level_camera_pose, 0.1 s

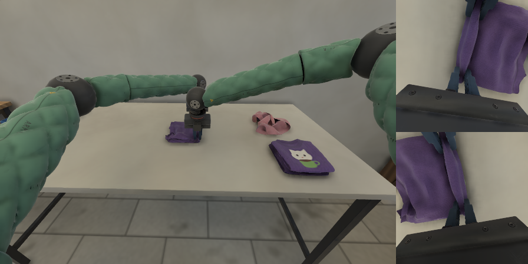R -2 420 629, 0 98 21, 100 0 -1, 12. L -4 420 751, 0 98 -18, -100 0 1, 13. Base. Camera 442, 0 53 85, 100 0 0
R499605407500598521600500499012 L499605438500598482400500501013 B500500500

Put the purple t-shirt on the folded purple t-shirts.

R499606407500598521600500499008 L498606438500598482400500501007
